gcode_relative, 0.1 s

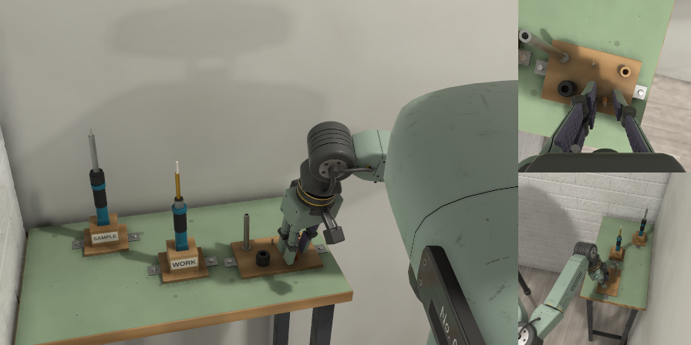R 621 207 34, 28 15 -95, 46 -89 0, 24. Base. Camera -206 294 692, 85 -2 -52, -1 -100 2

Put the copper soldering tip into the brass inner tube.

G91 G1 X0.0 Y0.0 Z0.0 A0.0 B0.0 C0.0 S0.0
